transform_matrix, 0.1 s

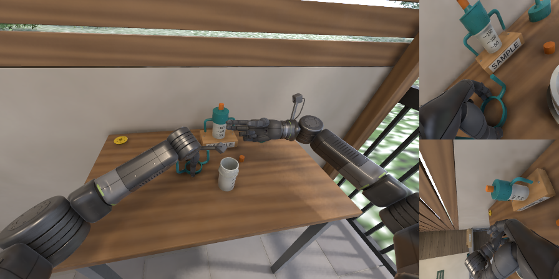R 533 -258 212, -13 95 28, 80 27 -53, 80, tips 15 -1 124, 24 94 125, 6 94 125, -10 40 66, -21 39 60. L 580 -121 15, 0 0 -100, -96 29 0, 64, tips 15 -6 125, 24 -84 126, 6 -84 125, -10 -40 66, -21 -39 60. Camera 157 -30 485, 74 -26 -62, -30 -95 4
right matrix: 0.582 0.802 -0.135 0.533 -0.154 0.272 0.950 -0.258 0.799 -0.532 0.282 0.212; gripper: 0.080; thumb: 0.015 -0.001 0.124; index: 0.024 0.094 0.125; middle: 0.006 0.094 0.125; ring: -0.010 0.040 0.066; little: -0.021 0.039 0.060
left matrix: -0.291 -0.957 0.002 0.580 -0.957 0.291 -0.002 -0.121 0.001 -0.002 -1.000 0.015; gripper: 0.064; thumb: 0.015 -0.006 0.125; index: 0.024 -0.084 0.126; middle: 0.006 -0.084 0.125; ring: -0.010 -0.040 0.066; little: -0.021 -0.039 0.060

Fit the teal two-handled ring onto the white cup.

right index: 0.024 0.093 0.125; middle: 0.006 0.093 0.125
left matrix: -0.291 -0.957 0.000 0.580 -0.957 0.291 -0.002 -0.121 0.001 0.000 -1.000 0.014; gripper: 0.050; thumb: 0.015 -0.007 0.125; middle: 0.006 -0.083 0.125; ring: -0.010 -0.040 0.065
